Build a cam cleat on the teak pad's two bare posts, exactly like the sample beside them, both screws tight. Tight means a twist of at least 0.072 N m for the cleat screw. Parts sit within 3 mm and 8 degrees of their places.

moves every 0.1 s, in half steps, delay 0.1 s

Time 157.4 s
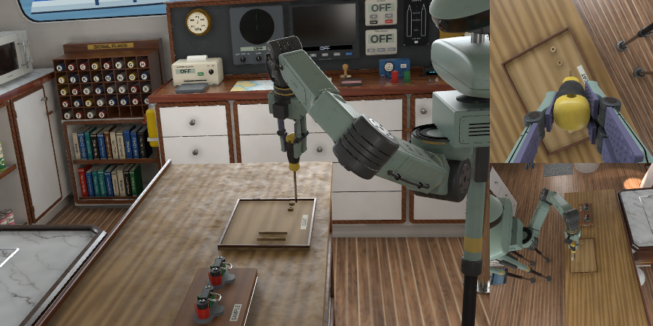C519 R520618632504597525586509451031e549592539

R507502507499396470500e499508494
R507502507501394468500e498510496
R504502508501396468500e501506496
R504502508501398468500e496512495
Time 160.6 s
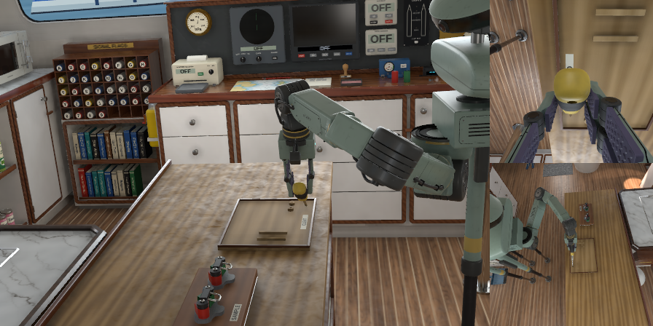C519 R523643625503597522401500515032e559596530

R496544478483500503500
R497546480483500503500e484510506
R498546486483500503500e471524506
R498546489483500503500e473516510
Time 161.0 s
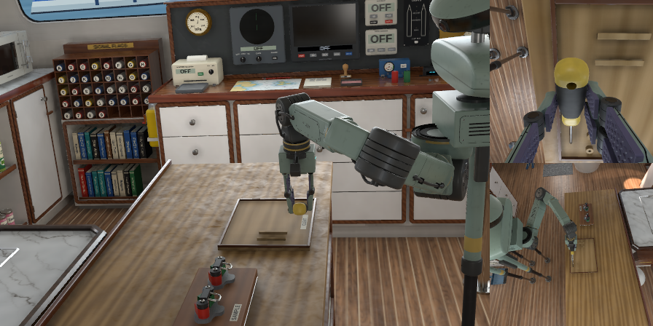C519 R522653621502599511401500515032e557596531

R499540492486500502500
R499534494488500503500
R500524497490500503500
R500514500
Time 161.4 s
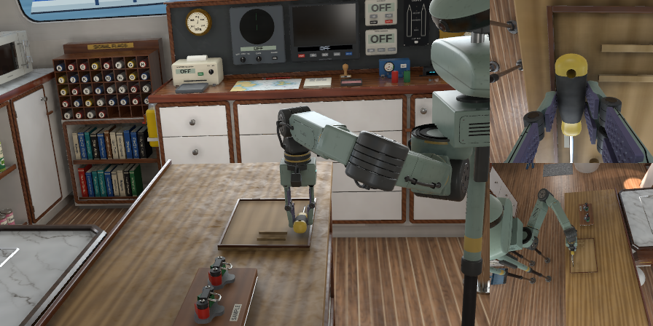C519 R522661619500600501401500515032e553597533

R500506500
hold
hold
R500502500498500499514
hold
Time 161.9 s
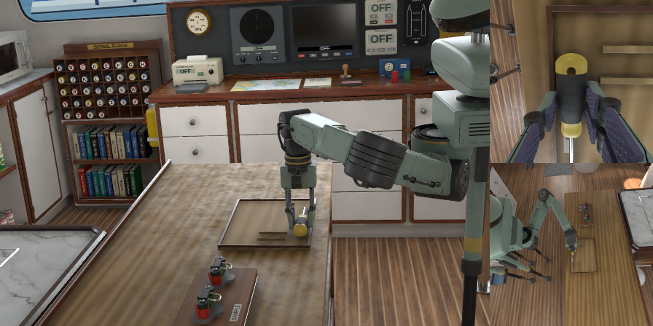C519 R522662619500600501401500515031e553597534

hold
hold
hold
hold
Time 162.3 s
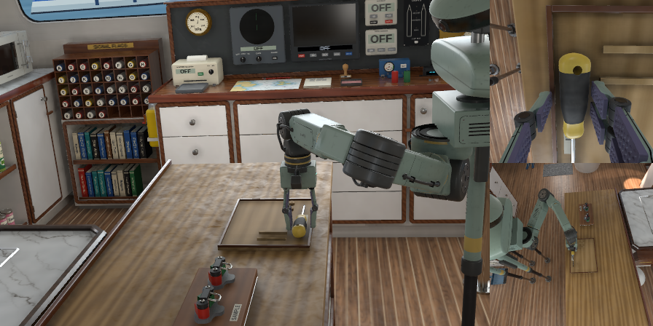C519 R522662619501600500401501515046e552597534

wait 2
R500478500500500500540
R500454500500500500540
R502422494500500500540
R505402486500500500540e527472497
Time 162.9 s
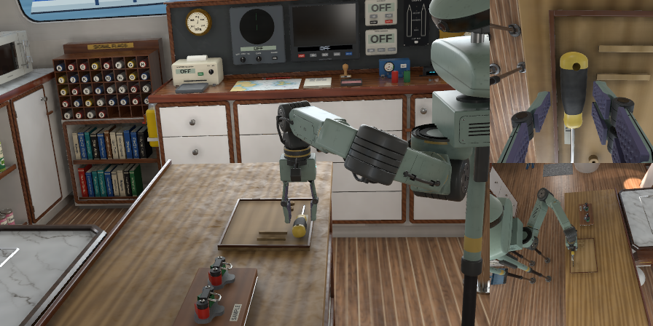C519 R522656619500600500401500515053e553595534

R513396465500500500540e541480485
R521402446500500500540e553490471
R524422439500500500540
R521444446498500499538
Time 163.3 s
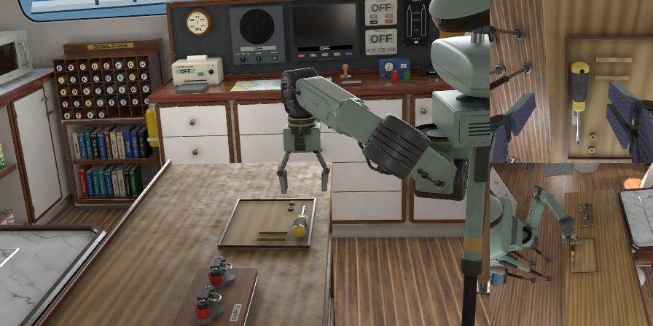C519 R525635611499600501401499515087e562591531

R512472467
hold
hold
hold
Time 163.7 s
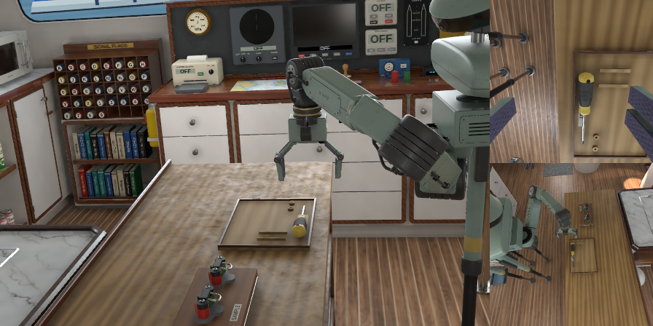C519 R528630605500600500401500515119e568591528

hold
hold
hold
hold
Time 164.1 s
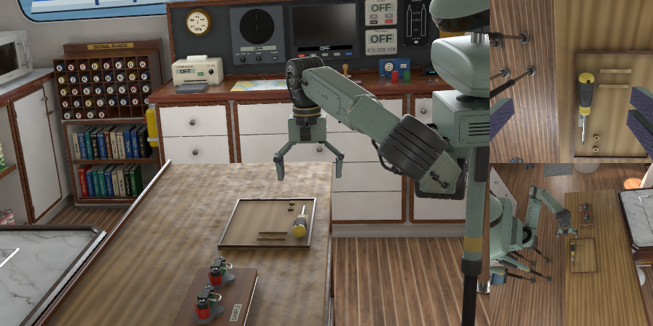C519 R528630605500600500401500515120e568591528

hold
hold
hold
hold
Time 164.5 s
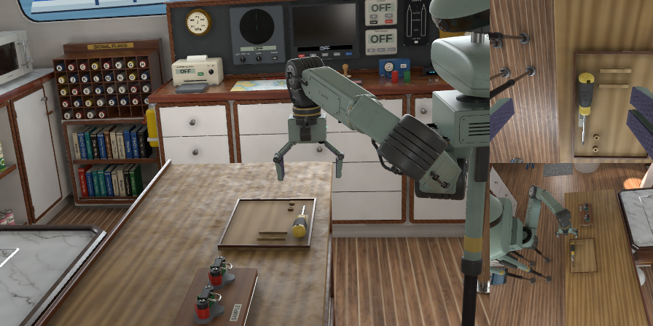C519 R528630605500600500401500515120e568591528

done
